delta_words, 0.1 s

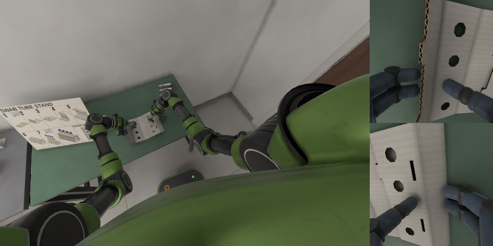R -199 811 430, -22 97 -10, 88 24 42, 34, tips 0 -27 144, 12 24 145, -12 25 145. L -369 802 346, 14 99 7, 89 -15 44, 26, tips 0 22 130, 12 -21 131, -12 -21 131. Base. Camera 832, 0 89 45, 100 0 0

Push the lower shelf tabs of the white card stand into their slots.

R down 8 near 2 tipaway 0 close 15t500505499i500496500m500497500 L up 1 tipaway 1 tipright 2 open 1t500502500i500498500m500499500 B500500500
